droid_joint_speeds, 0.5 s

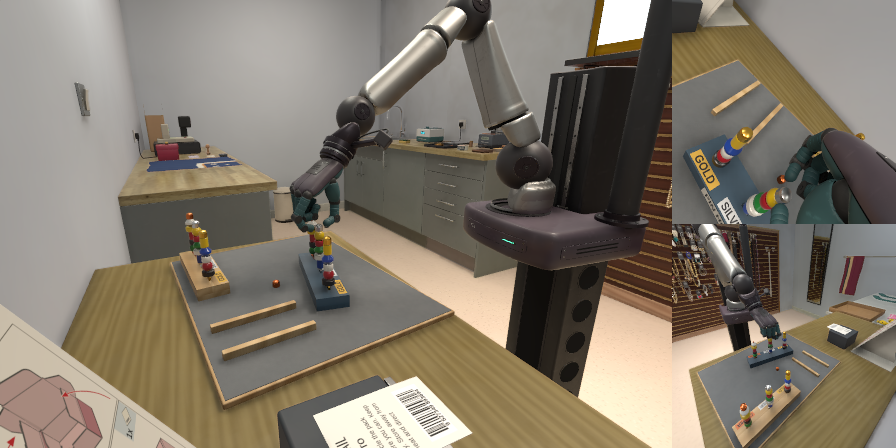R joints 36 25 40 108 -1 19 -27, 554 31 119, -1 -1 -100, 92 40 -1, 12, tips 17 27 107, 17 67 108, 6 43 74, -10 40 66, -22 39 60. Torso joints 659. Base. Camera 704 667 334, -27 -92 -30, -96 29 -2

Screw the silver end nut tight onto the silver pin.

[0.12, 0.74, 0.47, -0.73, -0.19, 1.30, -1.59, 0.87, 0.000, 0.000, 0.000, 0.000, 0.000, 0.000, 0.000, 0.000, 0.000, 0.000, 0.000, 0.000, 0.000, 0.000, 0.000, 0.001, 0.000, 0.000, 0.000]
